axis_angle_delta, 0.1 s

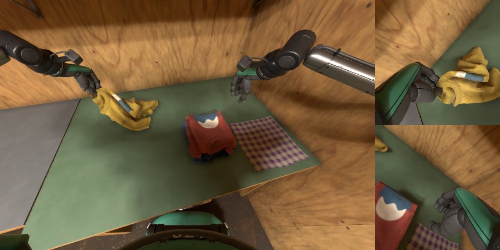R 531 -194 991, 0 1 -100, 98 22 0, 29, tips 15 25 124, 21 69 125, 4 69 125, -12 70 122, -28 71 110. L 557 369 989, -1 0 -100, -100 2 1, 0, tips 16 -47 123, 21 -63 125, 3 -54 127, -13 -52 122, -28 -54 109. Base. Head 0 43. Camera 136 0 1291, 64 0 -77, 0 -100 0

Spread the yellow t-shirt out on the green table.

right position: 0.0 0.0 0.0; gripper: 2.9; thumb: 0.0 -0.1 0.0; index: 0.0 0.1 0.0; middle: 0.0 0.0 0.0; ring: 0.0 0.0 0.0; little: 0.0 -0.1 0.0
left position: -2.0 2.3 0.1; rotation: 0.00 0.17 0.98 1.5; thumb: 0.2 -2.7 -1.5; index: -0.1 1.5 -0.5; middle: 0.1 1.3 -0.7; ring: 0.0 0.0 0.0; little: 0.0 0.0 0.0
base: 0.0 0.0 0.0
head: -0.1 0.0
